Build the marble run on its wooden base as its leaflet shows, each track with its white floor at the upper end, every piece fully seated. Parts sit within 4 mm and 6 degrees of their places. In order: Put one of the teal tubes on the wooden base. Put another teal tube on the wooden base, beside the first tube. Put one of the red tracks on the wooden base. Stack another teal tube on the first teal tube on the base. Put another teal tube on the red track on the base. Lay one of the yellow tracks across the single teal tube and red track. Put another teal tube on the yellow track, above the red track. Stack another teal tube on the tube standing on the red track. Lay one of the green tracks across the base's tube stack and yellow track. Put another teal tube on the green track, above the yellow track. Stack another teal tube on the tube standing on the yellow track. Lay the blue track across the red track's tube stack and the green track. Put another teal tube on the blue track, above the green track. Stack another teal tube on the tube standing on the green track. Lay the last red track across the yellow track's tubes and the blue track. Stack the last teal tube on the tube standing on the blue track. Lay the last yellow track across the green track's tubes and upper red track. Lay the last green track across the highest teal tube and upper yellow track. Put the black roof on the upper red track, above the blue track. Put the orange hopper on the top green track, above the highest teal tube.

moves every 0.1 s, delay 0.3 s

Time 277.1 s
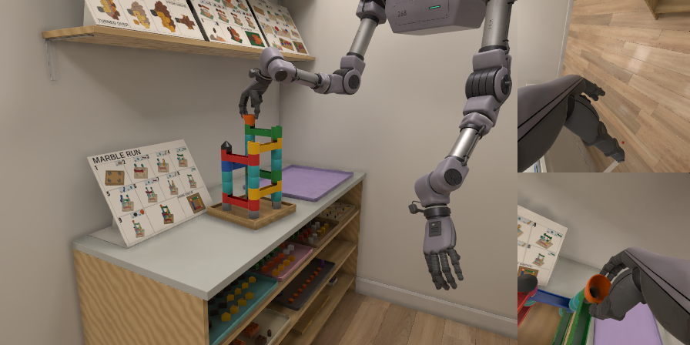C513 R494524602499600498438501578058t515510624i524584626m505583625r488542557l472540551e585493612 L626613469553584488565469570096t515512623i526395624m505394625r484394622l460398603e660497511

R500499500r500499503l500499504
R500494500l500499502
R501488500t500498500i500502500m500502500r500500501l500499501
R504480502t500495500i501505500m500506500
R509474505t500492500i501509500m500509500
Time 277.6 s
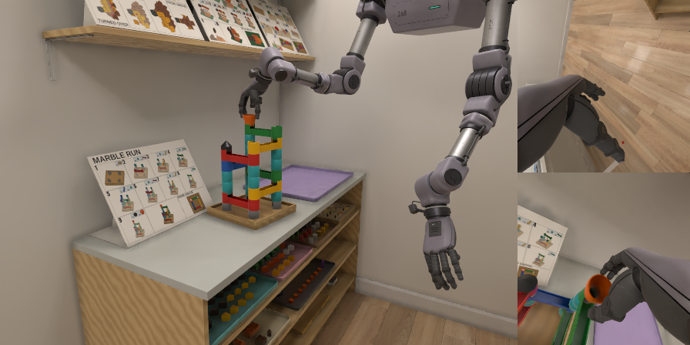C513 R494524602499600498438501578065t515506624i524587626m505587625r489540565l473539558e585493612 L626613469553584488565469570096t515512623i526395624m505394625r484394622l460398603e660497511

R521473512t500490500i501510500m500511500
R531477518501500499500
R539481521m500504500
R538483520
R533485518
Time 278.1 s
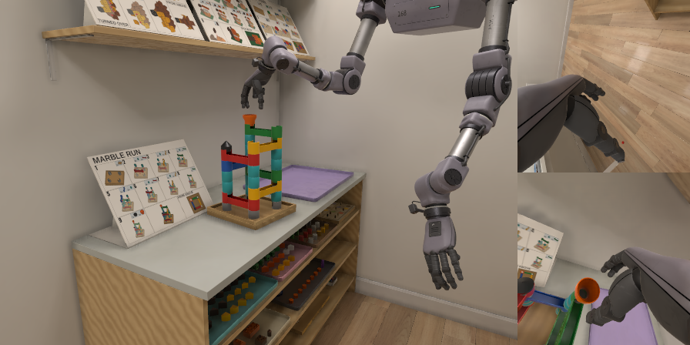C513 R498513604499600498438501578082t515499625i525596626m505595625r489540566l473538559e586494612 L626613469553584488565469570096t515512623i526395624m505394625r484394622l460398603e660497511

R527488515501500499500
R518492510
R510496505
R504498502
hold
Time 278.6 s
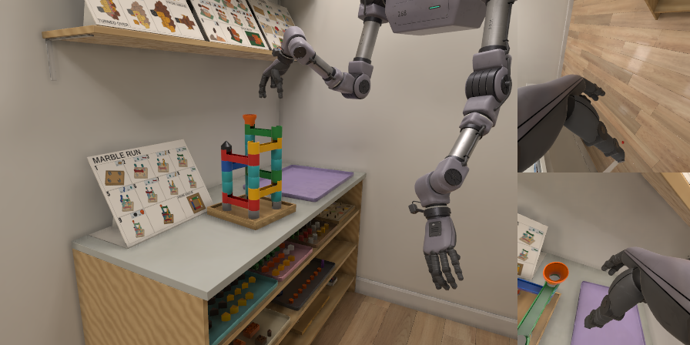C513 R515505614499600499438500578090t515495624i525599626m505599625r489540566l473538559e597498618 L626613469553584488565469570096t515512623i526395624m505394625r484394622l460398603e660497511

hold
hold
hold
hold
hold
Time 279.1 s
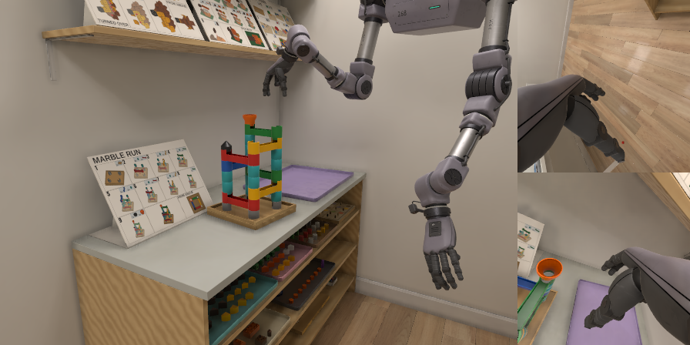C513 R518504615500600500438500578090t515495624i525599626m505599625r489540566l473538559e599498619 L626613469553584488565469570096t515512623i526395624m505394625r484394622l460398603e660497511

hold
hold
hold
hold
hold
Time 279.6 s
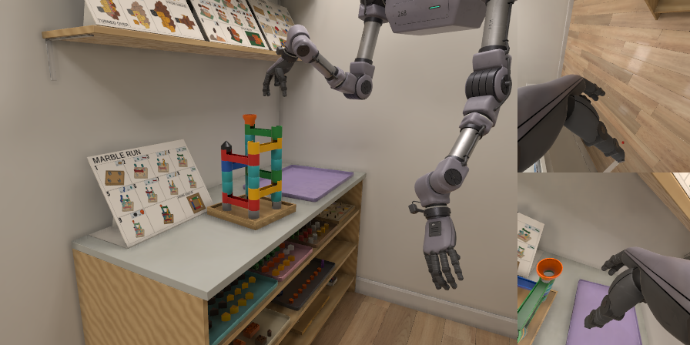C513 R518504615500600500438500578090t515495624i525599626m505599625r489540566l473538559e599498619 L626613469553584488565469570096t515512623i526395624m505394625r484394622l460398603e660497511

done
